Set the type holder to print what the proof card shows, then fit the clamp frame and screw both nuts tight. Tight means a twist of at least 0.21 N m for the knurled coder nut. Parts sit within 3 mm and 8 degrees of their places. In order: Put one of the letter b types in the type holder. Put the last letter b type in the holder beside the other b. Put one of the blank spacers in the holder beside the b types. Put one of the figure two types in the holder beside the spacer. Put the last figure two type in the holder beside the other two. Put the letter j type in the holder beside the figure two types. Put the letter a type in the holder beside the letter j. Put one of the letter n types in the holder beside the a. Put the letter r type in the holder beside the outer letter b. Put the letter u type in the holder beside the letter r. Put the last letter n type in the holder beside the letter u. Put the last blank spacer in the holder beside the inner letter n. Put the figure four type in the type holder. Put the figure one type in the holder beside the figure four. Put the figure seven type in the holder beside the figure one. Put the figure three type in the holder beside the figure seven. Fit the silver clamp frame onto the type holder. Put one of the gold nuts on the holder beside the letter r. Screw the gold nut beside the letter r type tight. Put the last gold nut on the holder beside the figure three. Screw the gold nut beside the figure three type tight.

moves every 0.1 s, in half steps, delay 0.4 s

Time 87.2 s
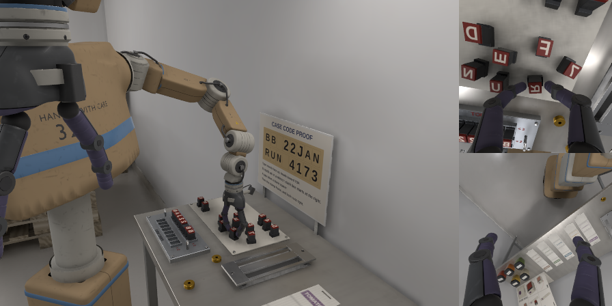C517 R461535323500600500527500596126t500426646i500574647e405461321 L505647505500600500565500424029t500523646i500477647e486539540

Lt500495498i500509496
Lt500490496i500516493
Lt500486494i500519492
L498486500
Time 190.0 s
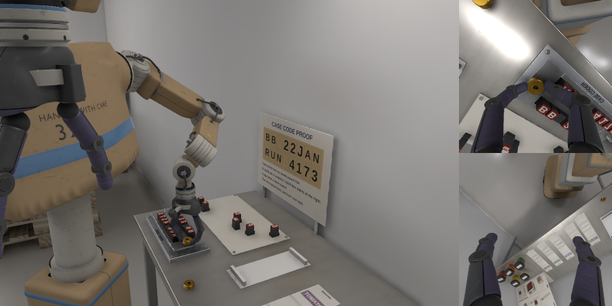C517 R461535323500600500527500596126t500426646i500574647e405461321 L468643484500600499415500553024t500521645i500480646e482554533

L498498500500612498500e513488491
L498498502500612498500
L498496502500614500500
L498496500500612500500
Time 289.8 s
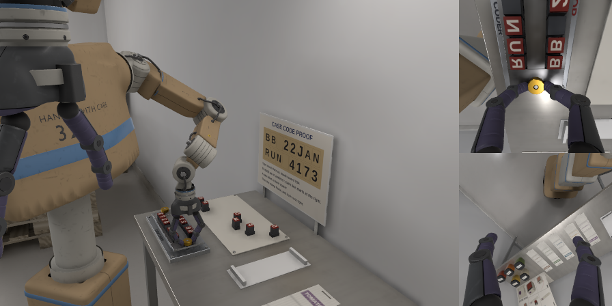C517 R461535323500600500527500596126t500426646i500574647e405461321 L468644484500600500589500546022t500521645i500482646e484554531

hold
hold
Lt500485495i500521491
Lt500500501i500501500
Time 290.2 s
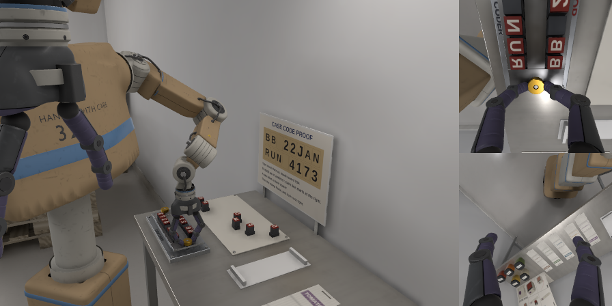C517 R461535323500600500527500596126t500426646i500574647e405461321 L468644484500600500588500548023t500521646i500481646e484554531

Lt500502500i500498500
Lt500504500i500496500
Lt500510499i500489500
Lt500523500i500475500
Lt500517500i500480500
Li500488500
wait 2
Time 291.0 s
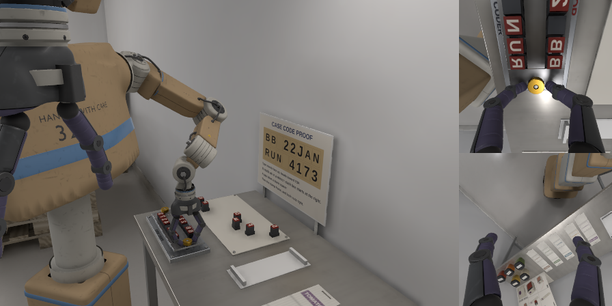C517 R461535323500600500527500596126t500426646i500574647e405461321 L468644484500600500588500548034t500527646i500476646e484554531

L498496500
L498494500
L498484500
L498468502e519474492
L501446504e536450485
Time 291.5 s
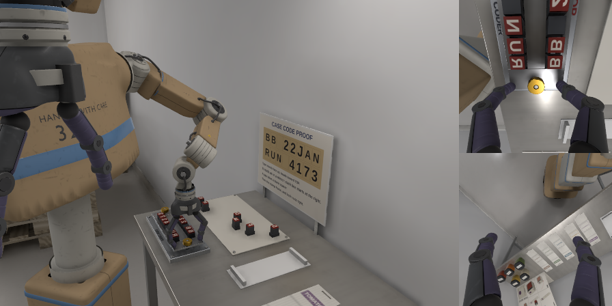C517 R461535323500600500527500596126t500426646i500574647e405461321 L468644484500600500588500548069t500544646i500457647e484554531

L507420503e547424479
L525412511e543402492
L554424524e523398522
L574446532
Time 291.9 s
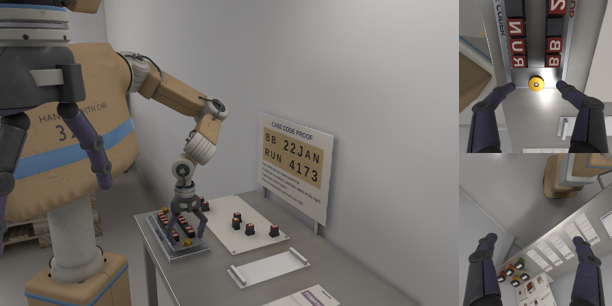C517 R461534323500600500527500596126t500426646i500574647e405461321 L468639484500600500588500548069t500544646i500457647e488548530

L585474536
L578492534
L565496528
L549498521
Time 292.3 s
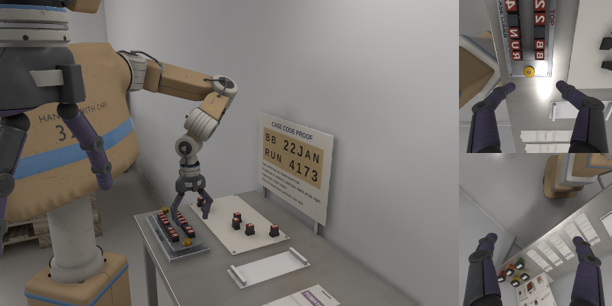C517 R461535323500600500527500596126t500426646i500574647e405461321 L474624487500600500588500548070t500544646i500457647e493533531

L533498514
L518496509
hold
hold
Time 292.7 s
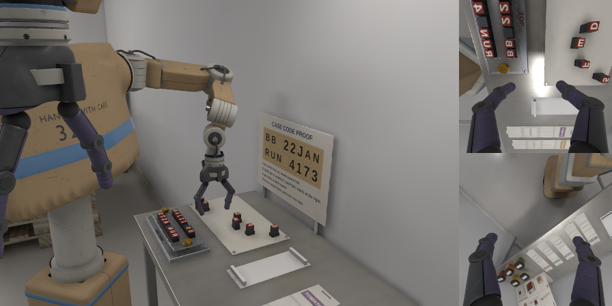C517 R461534323500600500527500596126t500426646i500574647e405461321 L492621494499600500588501548070t500544646i500457647e489526541

hold
L498498500500500498500
hold
hold
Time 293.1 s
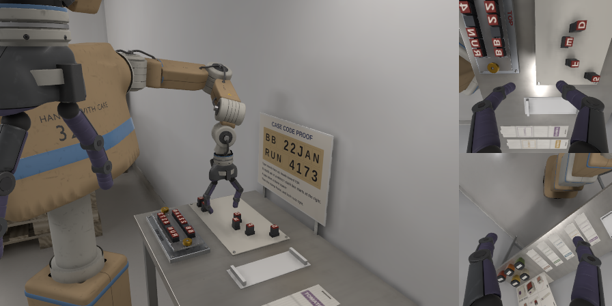C517 R461535323500600500527500596126t500426646i500574647e405461321 L496621496499600500588501548070t500544646i500457647e488526542

hold
hold
hold
hold
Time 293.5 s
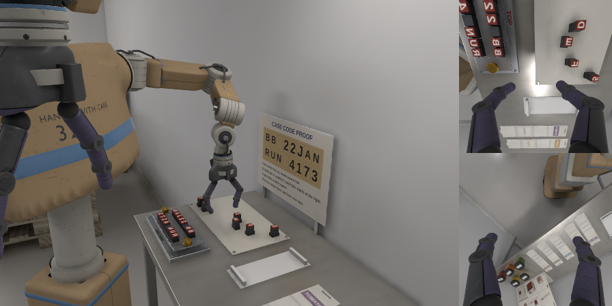C517 R461535323500600500527500596126t500426646i500574647e405461321 L496621496500600500588500548070t500544646i500457647e488526542

hold
hold
hold
hold
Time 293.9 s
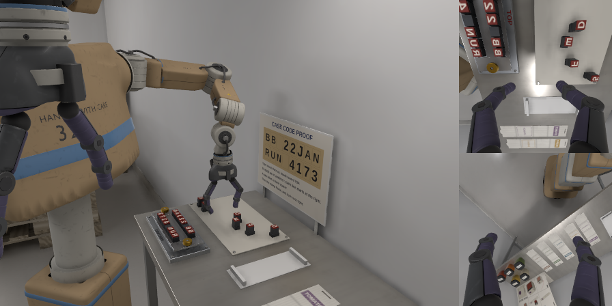C517 R461535323500600500527500596126t500426646i500574647e405461321 L496621496500600500588500548070t500544646i500457647e488526542

hold
hold
hold
hold
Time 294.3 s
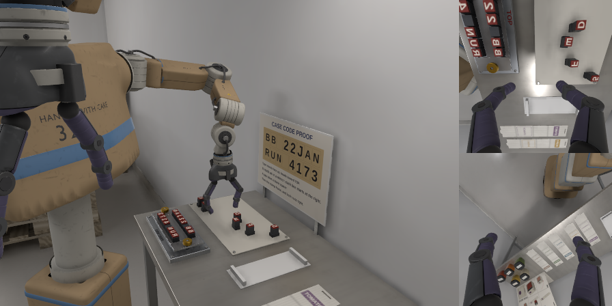C517 R461535323500600500527500596126t500426646i500574647e405461321 L496621496500600500588500548070t500544646i500457647e488526542

done
